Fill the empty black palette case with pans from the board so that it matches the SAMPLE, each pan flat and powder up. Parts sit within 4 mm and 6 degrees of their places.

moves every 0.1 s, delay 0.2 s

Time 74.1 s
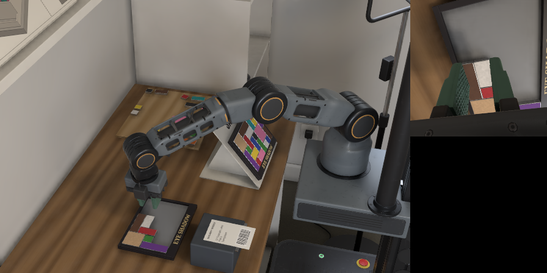C535 R465764555508598519594499465027e539697576

R512481552498513501500
R512485552499514501500
R511488553499515501500
R511490554498515501500
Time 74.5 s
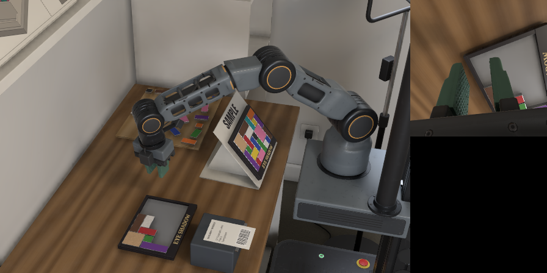C535 R470756577509598515585500447027e545682588

R511491554498514501500
R511493554499514501500
R512495554499515501500
R511496554499515501500
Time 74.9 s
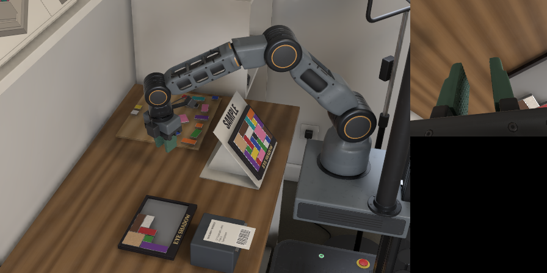C535 R475752600510599510572500430027e550674599

R511497555499515501500
R511499555499514501500
R511500555500514502500
R511500555500515502500
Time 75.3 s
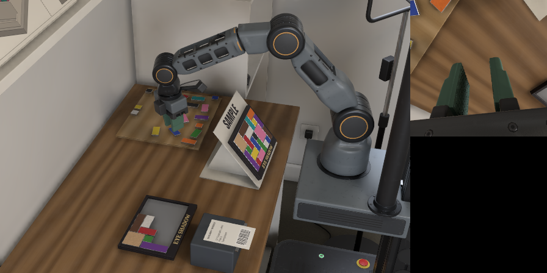C535 R479751623510599505554499416027e553672609

R511502554499515502500
R511504555499514502500
R511505555500514502500
R511506554500515502500
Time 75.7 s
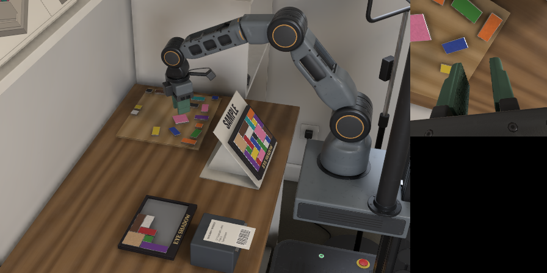C535 R484752647508600502535499406027e555672619

R511507554500515502500
R510509554500514502500
R511511554500514502500
R511515553500514502500
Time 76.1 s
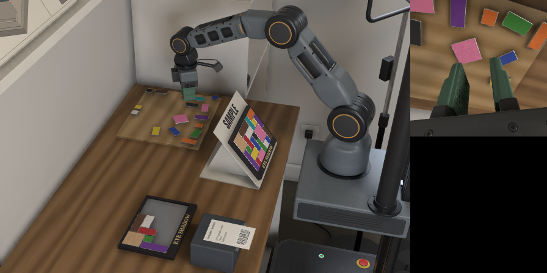C535 R489755670505600500514499401027e555676630

R510518552501514502500
R509521548501513502500
R508524543501511502500
R506526532500508501500
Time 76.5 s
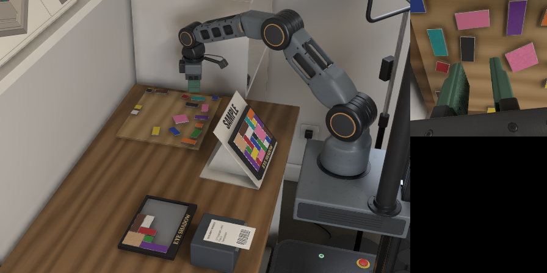C535 R493762692502600499493499400027e554685642

R504526522500506501500
R502521512
R501515505501501500500
R500508501
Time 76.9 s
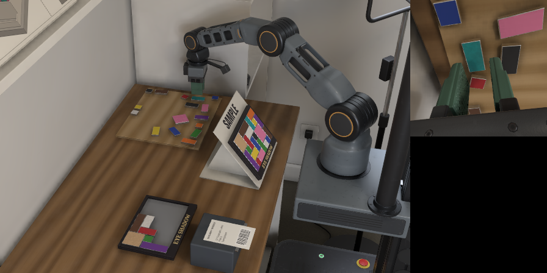C535 R495773703501600499484499401027e553693649

R500503500
hold
hold
R500505500
R501509500500501501500
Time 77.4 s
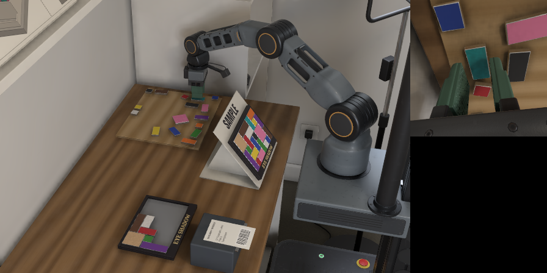C535 R495775703501600500484500401027e553694649

R501511500
R500509500
R500506500
R500503500
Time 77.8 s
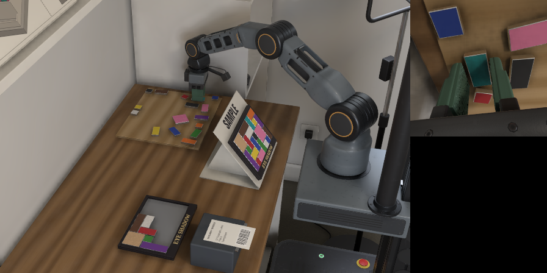C535 R496779703500600500483500401027e552695650

hold
R500501500500500500473
hold
hold
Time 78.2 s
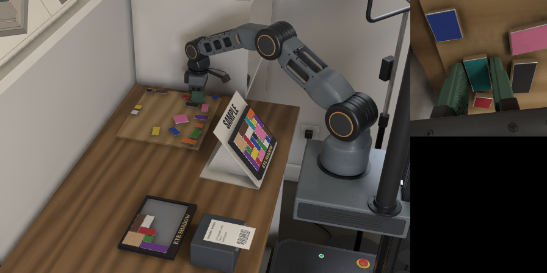C535 R496780703500600500483500401027e552696650

hold
hold
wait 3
R500492499
R499483498
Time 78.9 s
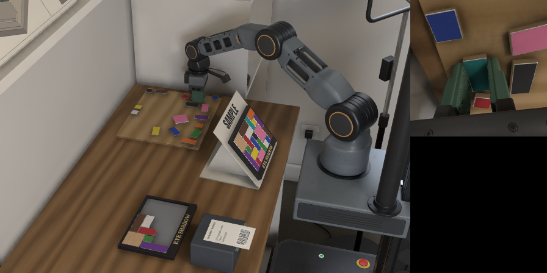C535 R496780703500600500483500401022e552696650

R498473492
R497468484
R494466471
R491468461
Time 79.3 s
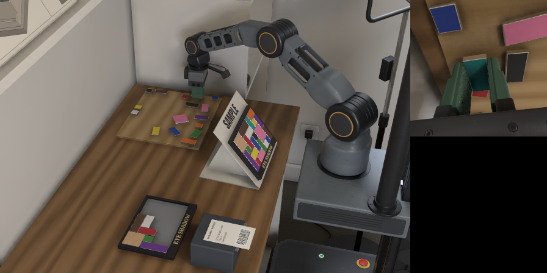C535 R495772701500600500483500401022e554689646

R490472455500501500500
R490477451499502500500
R489482449
R488485448
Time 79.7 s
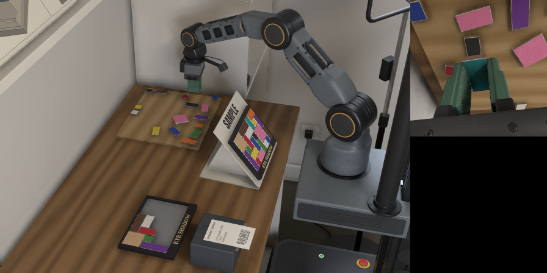C535 R491759684500600500482500402022e556678635

R488487447500501500500
R489490447
R489492447500501500500
R488493447499501500500
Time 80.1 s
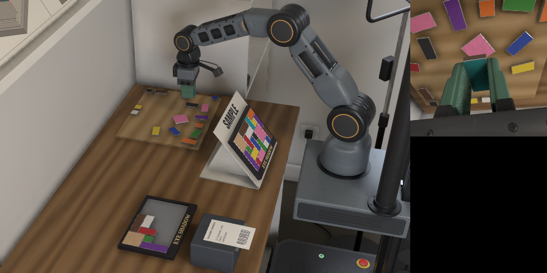C535 R486752661500600500480500402022e558672624

R488495447499502500500
R488497447
R488499446500501500500
R488499446500501500500
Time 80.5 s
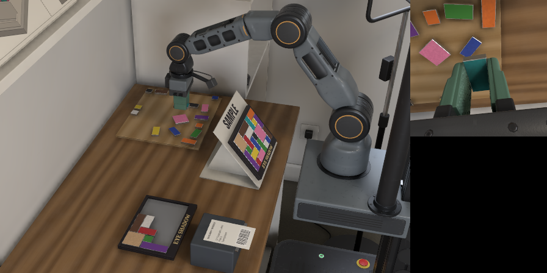C535 R481750639500600500478500402022e557669615

R488500446499501500500
R488502446499501500500
R488504447
R488506446500501500500
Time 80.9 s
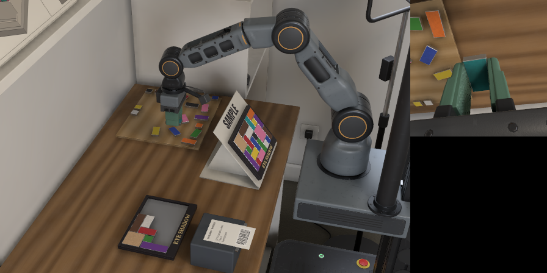C535 R476750615500600500477500403022e555670606

R488507446
R489509447499501500500
R489511448499502500500
R489514449
